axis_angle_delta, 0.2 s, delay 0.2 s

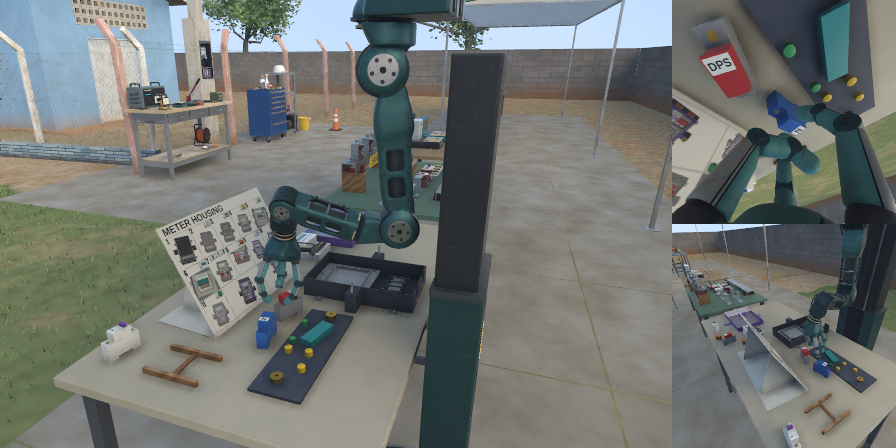R 306 77 94, -1 32 -95, -39 87 30, 36, tips 0 28 106, 22 13 152, -22 13 152. Base. Camera -185 959 646, 34 -88 -34, -93 -36 0

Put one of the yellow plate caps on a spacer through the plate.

position: -5.6 7.4 -2.9; rotation: -0.16 0.22 0.96 22.6; gripper: 3.7; thumb: 0.0 0.1 -0.1; index: 0.0 0.1 0.1; middle: -0.1 0.1 0.1
base: 0.0 0.0 0.0
